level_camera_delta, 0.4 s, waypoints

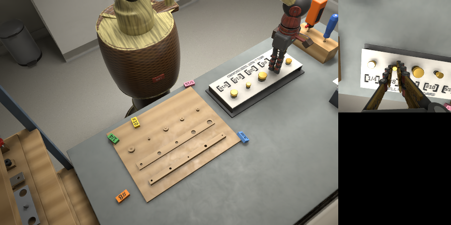R 353 818 779, 0 100 0, -72 0 -70, 13. Base. Camera 891, -8 81 58, 100 9 0

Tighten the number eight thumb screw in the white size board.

R500499500499606500487 B500500500
